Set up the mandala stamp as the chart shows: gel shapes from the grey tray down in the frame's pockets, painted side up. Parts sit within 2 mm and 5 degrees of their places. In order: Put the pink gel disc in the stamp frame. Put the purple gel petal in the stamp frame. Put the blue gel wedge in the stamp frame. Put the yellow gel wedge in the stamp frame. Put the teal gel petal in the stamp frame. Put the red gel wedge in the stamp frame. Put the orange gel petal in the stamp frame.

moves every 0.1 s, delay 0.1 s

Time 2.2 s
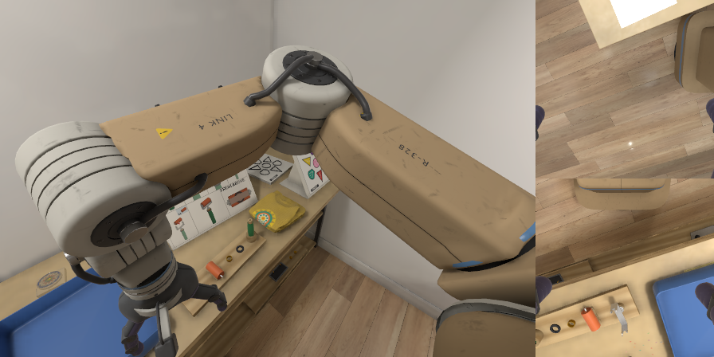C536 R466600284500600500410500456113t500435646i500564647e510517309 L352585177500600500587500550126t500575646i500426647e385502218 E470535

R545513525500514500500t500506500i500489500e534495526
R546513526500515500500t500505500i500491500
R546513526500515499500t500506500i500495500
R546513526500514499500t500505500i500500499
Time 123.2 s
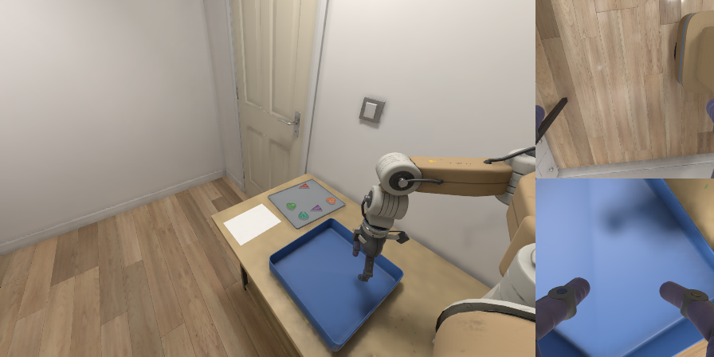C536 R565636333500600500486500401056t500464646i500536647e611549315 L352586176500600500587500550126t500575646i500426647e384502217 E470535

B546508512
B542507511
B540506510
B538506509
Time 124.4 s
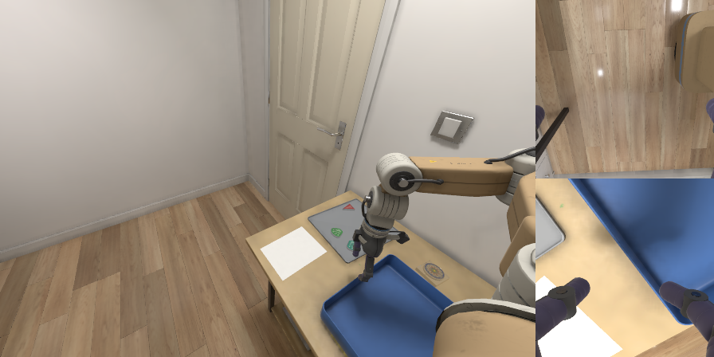C536 R565636333500600500486500401056t500464646i500536647e611549315 L352586176500600500587500550126t500575646i500426647e384502218 E470535

B511502503
B508501502
hold
hold
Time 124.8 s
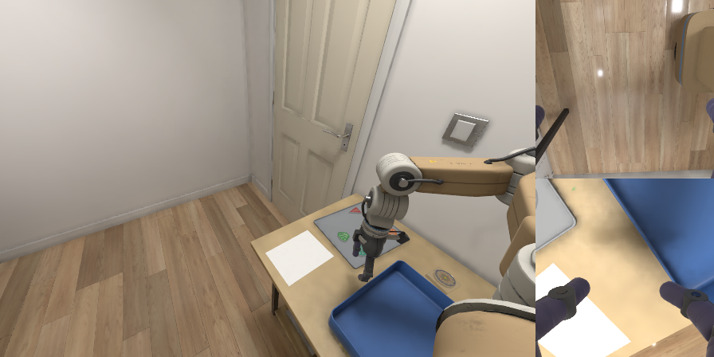C536 R565636333500600500486500401056t500464646i500536647e612549315 L352586176500600500587500550126t500575646i500426647e384502217 E470535

hold
hold
hold
R504503506
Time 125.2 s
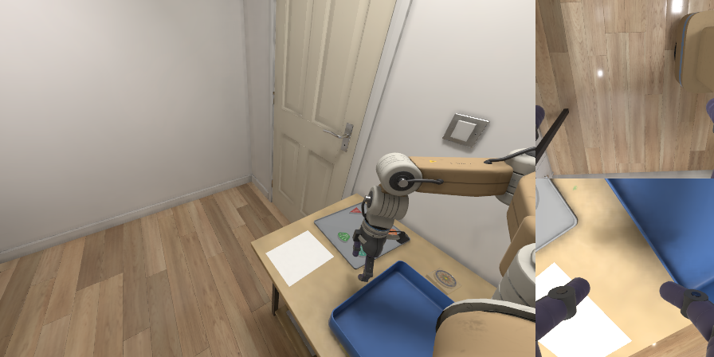C536 R565636333500600500486500401056t500464646i500536647e611549315 L352586176500600500587500550126t500575646i500426647e384502218 E470535

R509507512
R515512520500501500500
R520515527
R523519532501501500500
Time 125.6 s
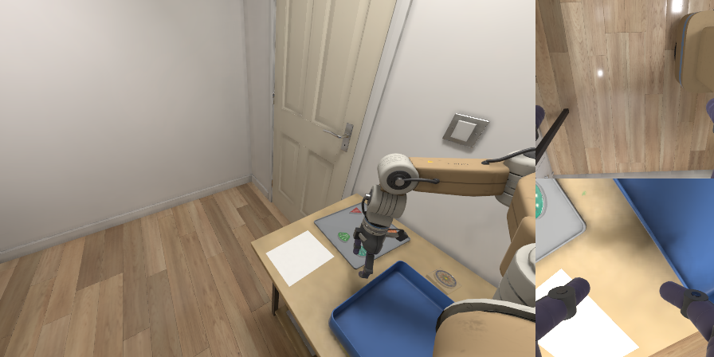C536 R568639338500600500486499401056t500464646i500536647e611550315 L352586176500600500587500550126t500575646i500426647e384502218 E470535

R524520534501501500500
R525521534
R525521534501501500500
R523521533
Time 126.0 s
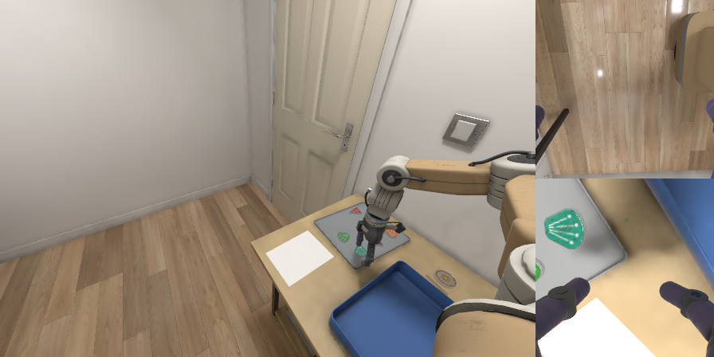C536 R578647352500600499484499401056t500464646i500536647e609552317 L352586176500600500587500550126t500575646i500426647e384502217 E470535

R521522531501501499500
R516519523
R511515515502501499500
R506508507
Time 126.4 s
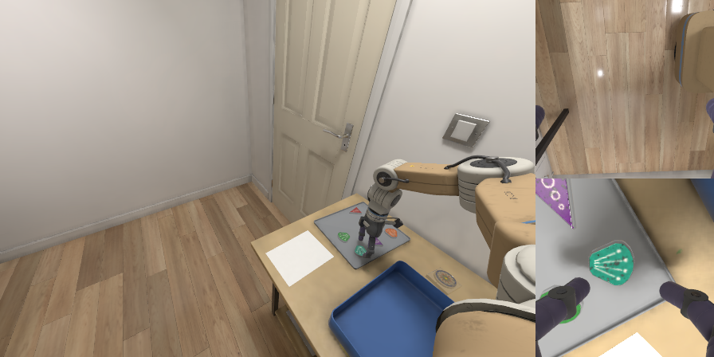C536 R586657364500600499483499401056t500464646i500536647e601557322 L352585176500600500587500550126t500575646i500426647e384502217 E470535

hold
hold
hold
hold
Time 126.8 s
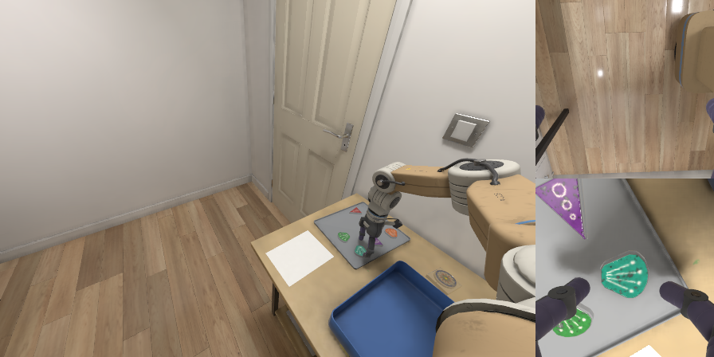C536 R588659366500600500483500402056t500464646i500536647e600559323 L352586176500600500587500550126t500575646i500426647e384502217 E470535

hold
R499498499
hold
R499498500
hold
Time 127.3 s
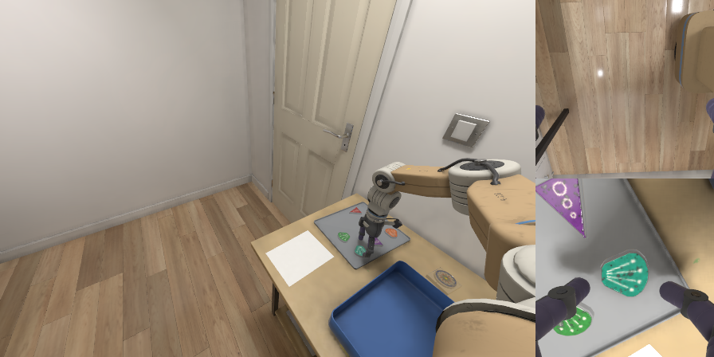C536 R588659366500600500482500402056t500464646i500536647e600559323 L352586176500600500587500550126t500575646i500426647e384502217 E470535

hold
hold
R501504498500500501500
R501510497
R501512497
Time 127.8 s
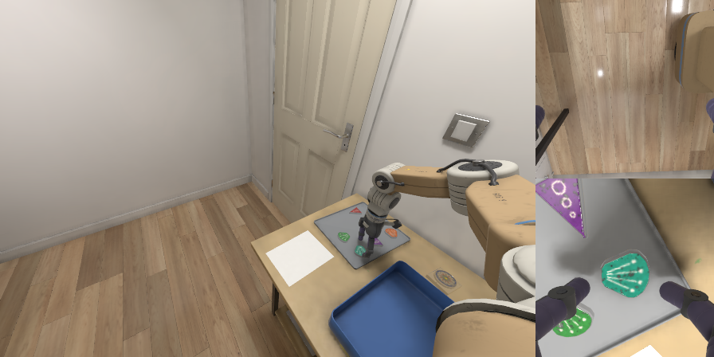C536 R588660366500600500482500402056t500464646i500536647e600559323 L352586176500600500587500550126t500575646i500426647e384502217 E470535

R500511498500499500500
R501508499
R500505499500500500500
R500502499
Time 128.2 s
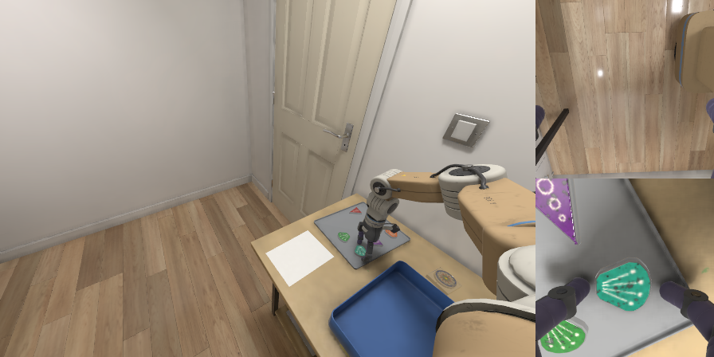C536 R588665366500600500483500401056t500464646i500536647e598562323 L352586176500600500587500550126t500575646i500426647e384502217 E470535

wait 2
Rt500505500i500495500
hold
Rt500505500
Rt500505500i500495500
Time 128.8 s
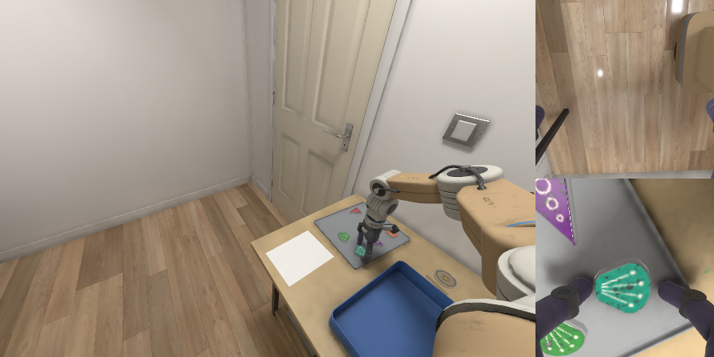C536 R588665366500600500483500401051t500467646i500534647e597563323 L352586176500600500587500550126t500575646i500426647e384502217 E470535

Rt500505500i500495500
Rt500505500i500495500
Rt500503499i500496499
Rt500506498i500491498
Rt500509497i500486496
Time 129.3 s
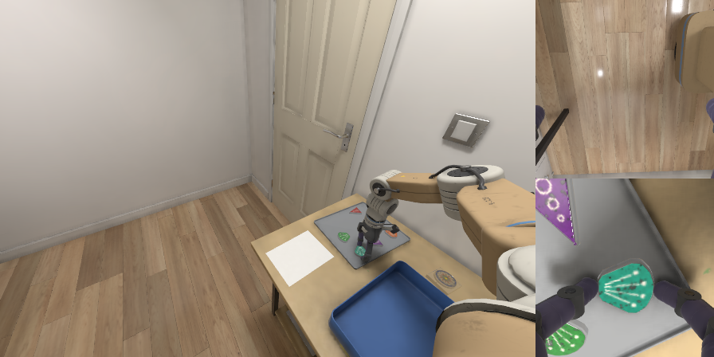C536 R588665366500600500483500401044t500470647i500531647e597562323 L352586176500600500587500550126t500575646i500426647e384502217 E470535

hold
Rt500509498i500486497
hold
hold
R500492499
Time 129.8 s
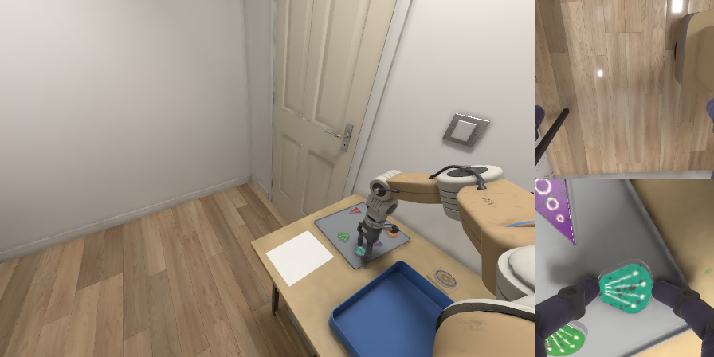C536 R588665366500600500483500401041t500472646i500529646e597563323 L352586176500600500587500550126t500575646i500426647e384502217 E470535

R500484499
R498473497500503500500
R495465492500507500500
R488464481500511500500
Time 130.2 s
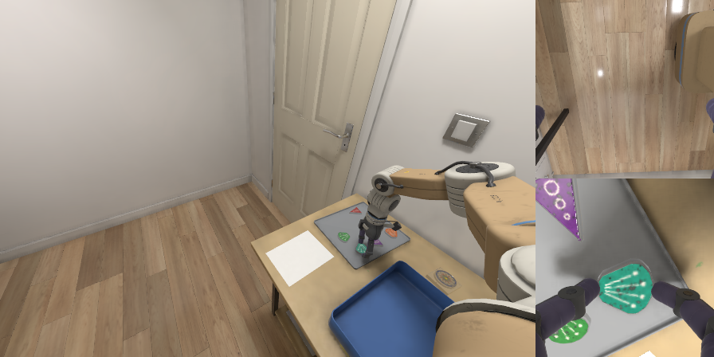C536 R587660366500600500481500402041t500472646i500529646e600559322 L352585176500600500587500550126t500575646i500426647e384502217 E470535

R480467471500514500500
R475472464499515500500
R473476461499515500500
R472478460499515500500
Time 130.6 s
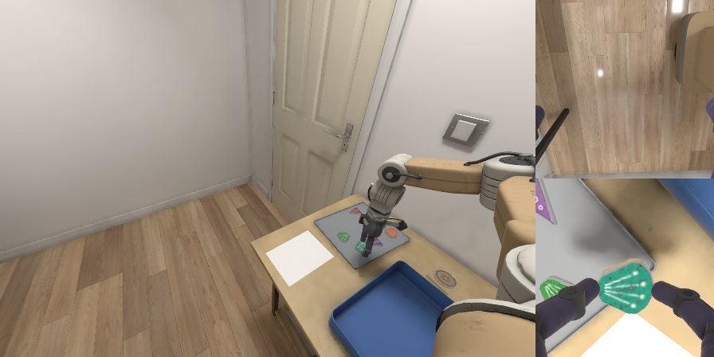C536 R580647356500600501464501407041t500472646i500529646e609553317 L352586176500600500587500550126t500575646i500426647e384502218 E470535

R471479460499515501500
R472480461499515501500
R473481463499515500500e496495505
R478484469499513500500e492495508
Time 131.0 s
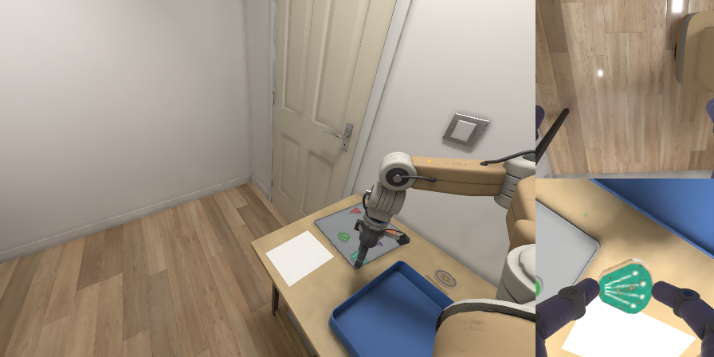C536 R569638340500600501445501416041t500472646i500529646e611551315 L352586176500600500587500550126t500575646i500426647e384502218 E470535

R484488477499510500500e493497507
R491494486e495498505
hold
hold
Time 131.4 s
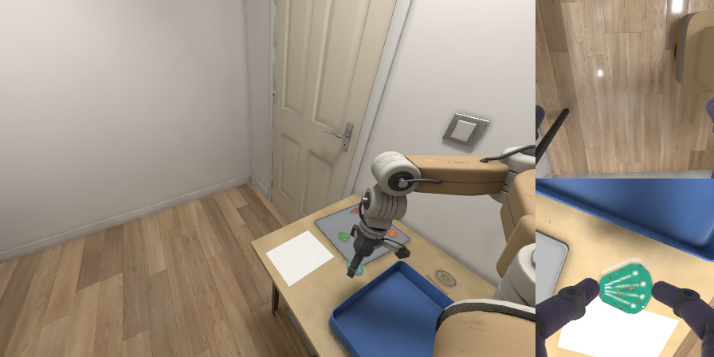C536 R562633331501600501434501425041t500472646i500529646e610549317 L352586176500600500587500550126t500575646i500426647e384502218 E470535

R501499499499500501500
hold
hold
hold
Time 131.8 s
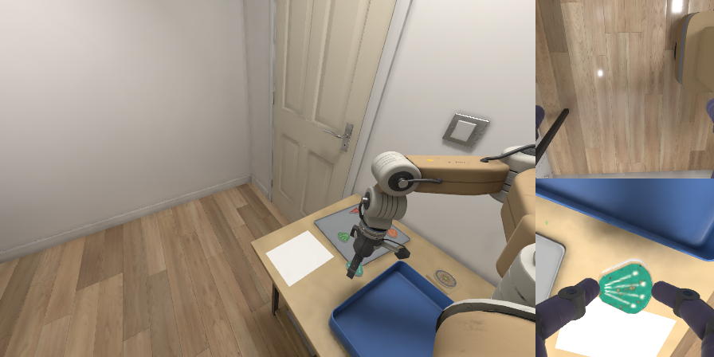C536 R562634331500600500434500425041t500472646i500529646e610549317 L352586176500600500587500550126t500575646i500426647e384502218 E470535

B497499498
B491498495
B483496491
B476494487
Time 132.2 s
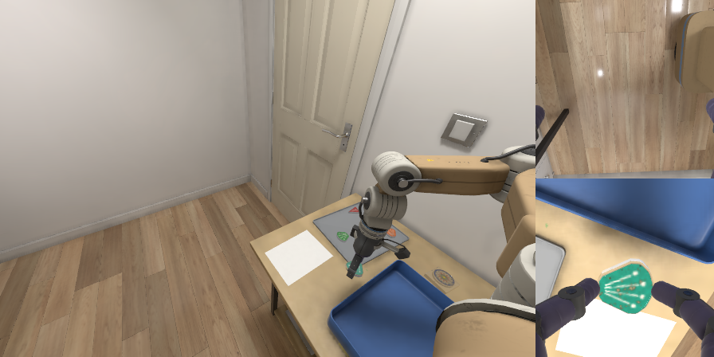C536 R562634330500600500434500425041t500472646i500529646e611549316 L352586176500600500587500550126t500575646i500426647e385502217 E470535

B469493483
B463492479
B457491475
B451489472
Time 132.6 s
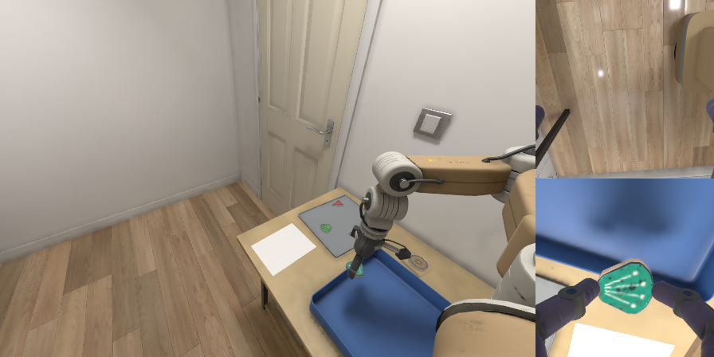C536 R562634330500600500434500425041t500472646i500529646e610549316 L352586176500600500587500550126t500575646i500426647e384502217 E470535

B445488469
B440487467
B437487465
B432486462
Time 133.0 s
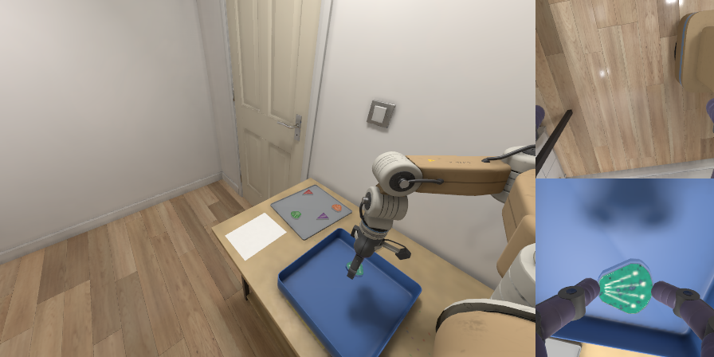C536 R562634330500600500434500425041t500472646i500529646e610549316 L352586176500600500587500550126t500575646i500426647e384502217 E470535

B430486461
B427485459
B426485458
B424484457
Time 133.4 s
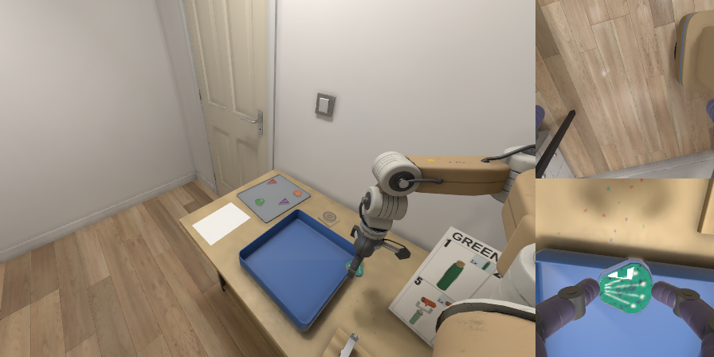C536 R562634331500600500434500425041t500472646i500529646e610549316 L352586176500600500587500550126t500575646i500426647e384502217 E470535

B424484458
B425485458
B426485458
B428485460
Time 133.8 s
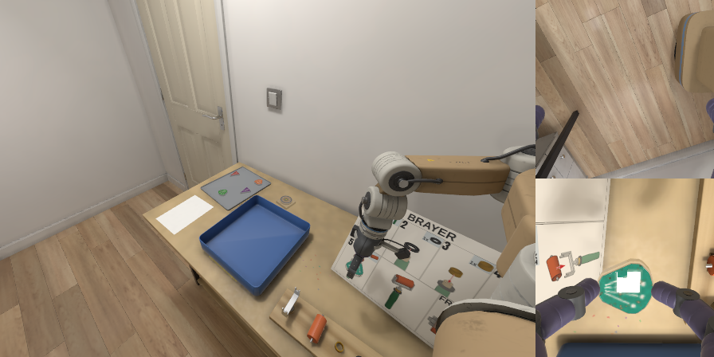C536 R562634331500600500434500425041t500472646i500529646e609549316 L352585176500600500587500550126t500575646i500426647e383502217 E470535

B431485462
B436487464
B439487465
B443488468
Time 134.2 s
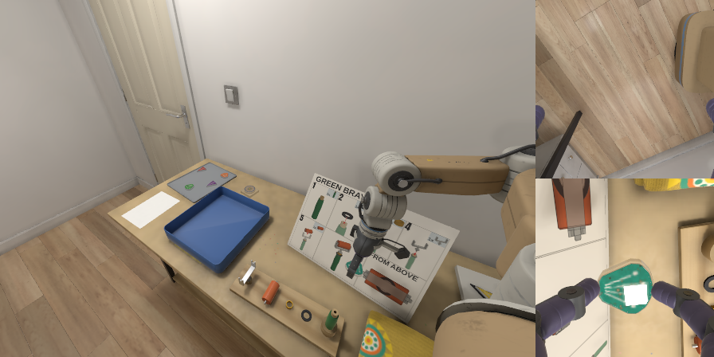C536 R562634331499600500434500425041t500472646i500529646e609549317 L351585176500600500587500550126t500575646i500426647e383502218 E470535

B448489471
B453490474
B460491478
B467492481
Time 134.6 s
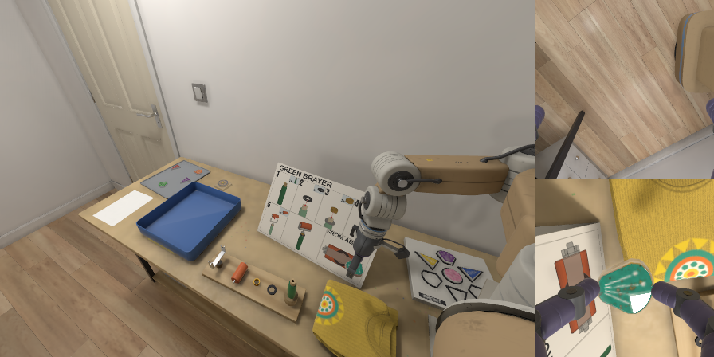C536 R562634331500600500434500425041t500472646i500529646e609549317 L351586177500600500587500550126t500575646i500426647e383502218 E470535

B474494485
B481496489
B489498494
hold
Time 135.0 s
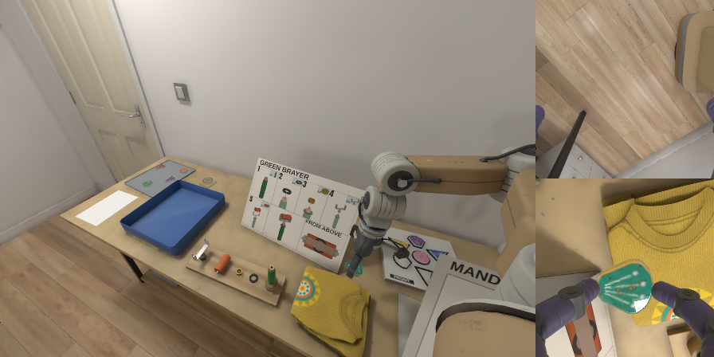C536 R562634331499600500434500425041t500472646i500529646e609549317 L351585177500600500587500550126t500575646i500426647e383502218 E470535

hold
R501499501500501500500
R506502505500504500500
R512506511500509500500
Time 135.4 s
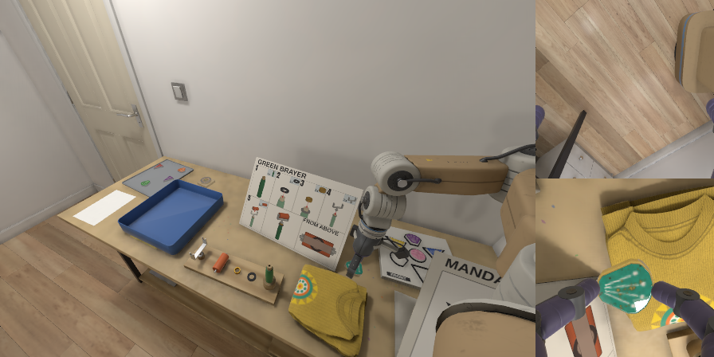C536 R562634331500600500434500425041t500472646i500529646e610549317 L351586176500600500587500550126t500575646i500426647e384502218 E470535

R519511519500513500500
R526515527500517500500
R532517530501518500500
R536517530501518500500
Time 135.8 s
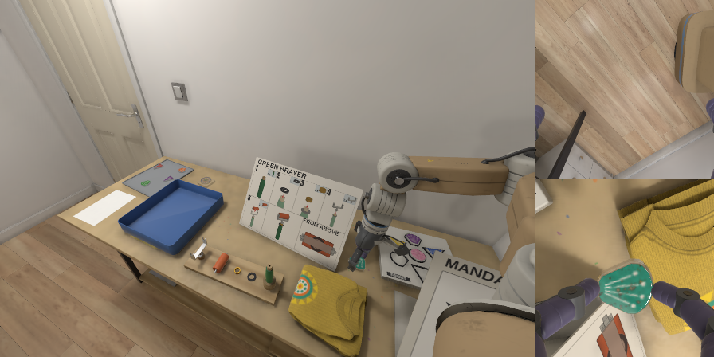C536 R569638339500600499422499437041t500472646i500529646e611550315 L352586176500600500587500550126t500575646i500426647e384502218 E470535

R539516528501518500500
R542516525501518500500
R544514520501519499500
R546512515501518499500
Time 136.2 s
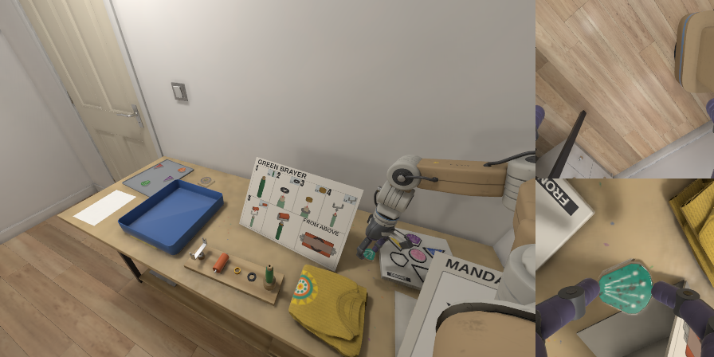C536 R584646350499600499409499459041t500472646i500529646e613551313 L352586176500600500587500550126t500575646i500426647e384502217 E470535

R548511511501515499500
R549510507501512500500
R548511505
R543513503
